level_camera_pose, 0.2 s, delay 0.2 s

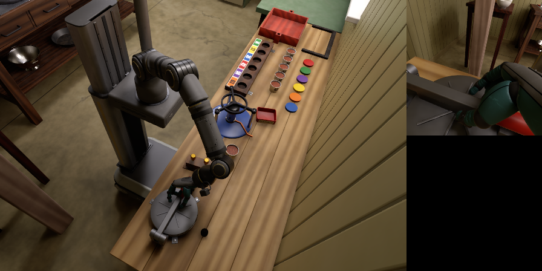R -40 838 310, -24 80 -55, -88 6 47, 20, tips 13 17 105, 13 61 105, 5 37 59. Base. Camera 908, 5 82 58, 100 -6 0
R490710327476580445412506547020t500500500i500500500m500500500 B500500500

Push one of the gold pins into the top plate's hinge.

R490705329477581446411505545019m500499503
